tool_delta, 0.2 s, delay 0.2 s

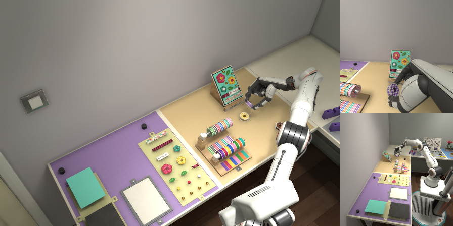R 397 1234 1099, -55 77 -32, -49 2 87, 24, tips 21 35 176, 21 96 178, 9 64 89, -14 61 80, -31 59 72. Base. Camera 2147, 0 77 64, 100 0 0

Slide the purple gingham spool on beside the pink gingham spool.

R544479543503536498485t501510498i501491498m500500500r500500500l501500500 B500500500
